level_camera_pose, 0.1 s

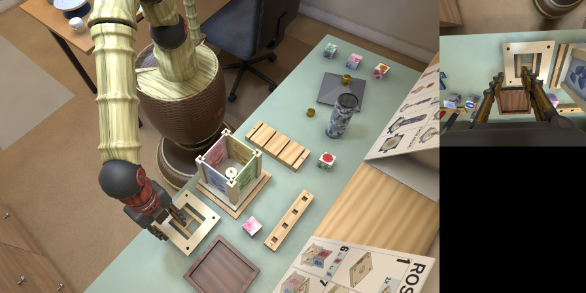R -201 762 213, 10 99 -7, 65 -1 76, 44. Camera 848, -8 86 51, 100 9 0
R450690303510599493565499576044

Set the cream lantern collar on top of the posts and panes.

R448698302508600494565499576044
